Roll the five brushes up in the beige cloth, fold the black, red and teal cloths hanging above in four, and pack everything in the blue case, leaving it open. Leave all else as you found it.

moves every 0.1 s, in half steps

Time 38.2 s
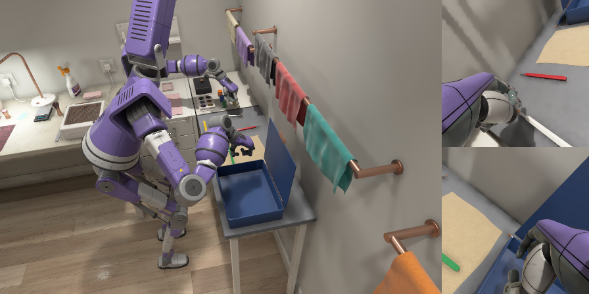C541 R509733496491600498596509525012t518528606i517565607m506544574r490540566e463702423 L499742618496600492411500546000t533422595i528394624m505460564r490462559e409696639

L552498410495530496500e571530479
L550492409498530495500e574520478
L545486416499530496500e571512479
L541482421499530496500e569506480
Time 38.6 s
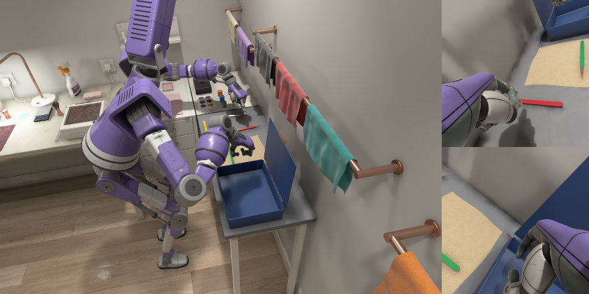C541 R509733496491600498596509525012t518528606i517565607m506544574r490540566e463702423 L510741597496599491424503565000t533422595i528394624m505460564r490462559e424701634

L537480426502528494500e567500479
L534478434504526495500e562494482
L527478442506524496500e557490482
L523480449506522496500e550490484
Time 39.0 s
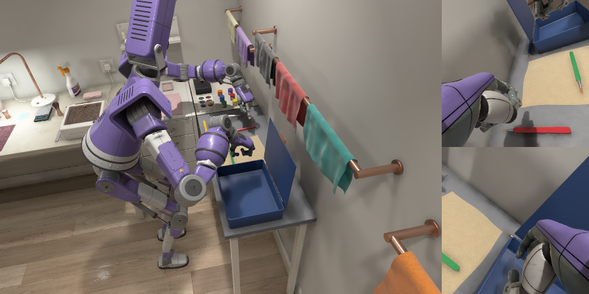C541 R509733496491600498596509525012t518528606i517565607m506544574r490540566e463702423 L517737583497600494438503579000t533422595i528394624m505460564r490462559e437700630

L520482456506518496500e543488486
L517484464506516496500e536490488
L512486472505514498500e529490489
L507490479505510498500e522492493
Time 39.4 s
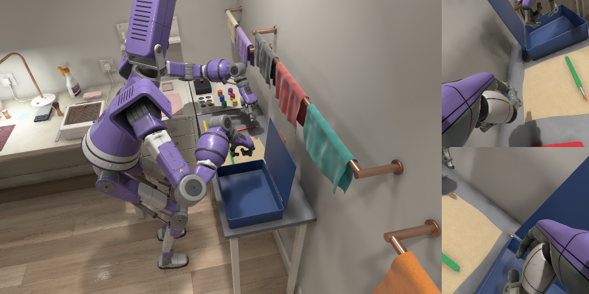C541 R509733496491600498596509525012t518528606i517565607m506544574r490540566e463702423 L521734577499600498447501585000t533422595i528394624m505460564r490462559e445698628

L505494487503506499500e512494496
L503496492
hold
hold
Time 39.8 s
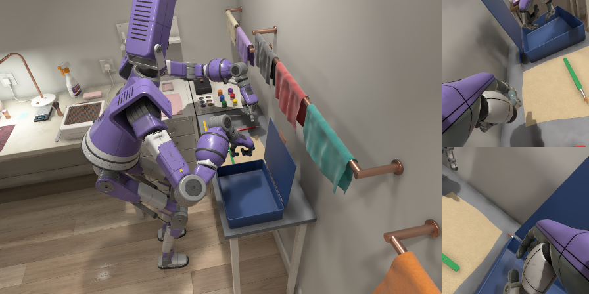C541 R509733496491600498596509525012t518528606i517565607m506544574r490540566e463702423 L521733574500600500451500587000t533422595i528394624m505460564r490462559e447697627

hold
L506502496500502500500
L510506489500504500500
L521510478500508500500
L530514468500512500500
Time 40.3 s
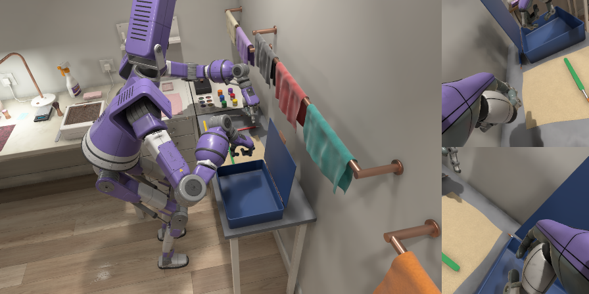C541 R509733496491600498596509525012t518528606i517565607m506544574r490540566e463702423 L524734572500600500453500588000t533422595i528394624m505460564r490462559e449698625

L541516457500514500500
L545518450501516498500
L542522447501514498500
L540522442501512498500
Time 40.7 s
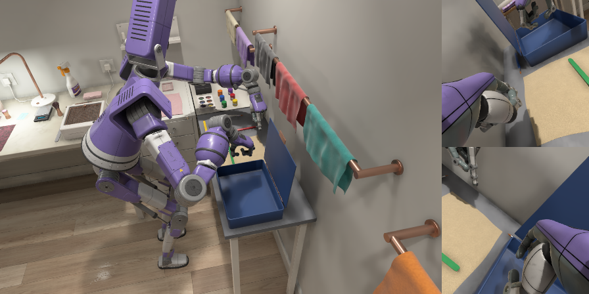C541 R509733496491600498596509525012t518528606i517565607m506544574r490540566e463702423 L532738562500600500463500593000t533422595i528394624m505460564r490462559e459699614

L530522441500508500500
L522522438
L516522438
L513520439501500498500
